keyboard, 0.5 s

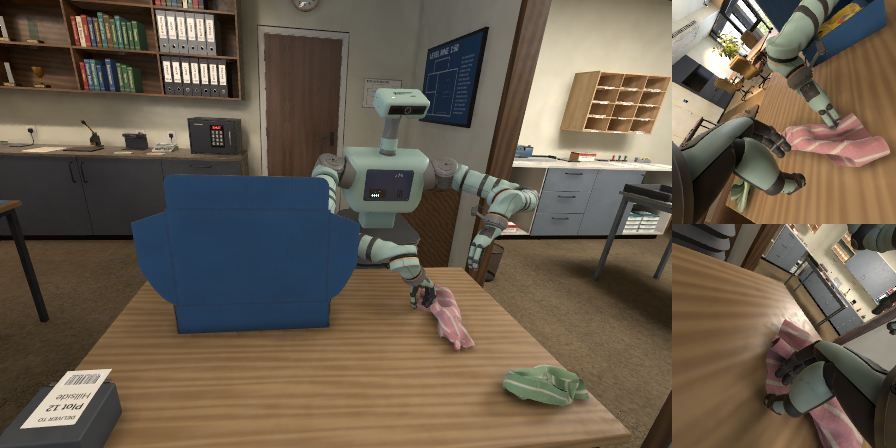R 283 553 829, 1 100 1, 90 -1 43, 23, tips 13 21 104, 18 57 106, 3 56 105. L 428 414 839, 0 100 0, 67 0 74, 33, tips 12 -16 105, 18 -61 105, 3 -62 105. Base. Camera 566, 2 35 94, 100 -5 0

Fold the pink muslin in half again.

R> d4 w2 x15 thumb 0 4 0 index 0 -6 0 middle 0 -7 0
